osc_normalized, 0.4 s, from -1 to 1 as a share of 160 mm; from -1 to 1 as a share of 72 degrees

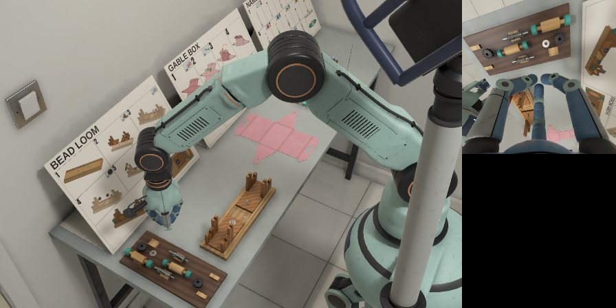R 470 277 119, -1 -1 -100, 72 -69 0, 8, tips 0 -11 146, 10 6 147, -10 6 147. Base. Camera -49 798 1070, 38 -60 -71, -85 -53 0

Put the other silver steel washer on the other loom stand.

[0.141, 0.205, -0.209, 0.004, -0.003, -0.441, 0.89, 0.000, 0.000, 0.000, 0.000, 0.000, 0.000, 0.000, 0.000, 0.000, 0.000, 0.000, 0.000]
